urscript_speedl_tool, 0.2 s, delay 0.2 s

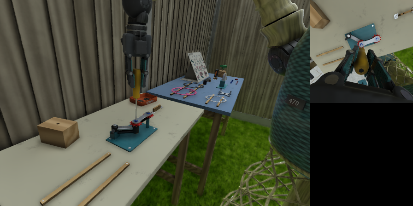R -55 136 529, 1 100 1, 92 -1 38, 25. Camera 369, 2 38 93, 100 -6 0

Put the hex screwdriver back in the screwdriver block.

speedl(in_tool([-0.001, 0.000, -0.003, 0.00, 0.00, 0.00]), a=5)
rq_move(255)
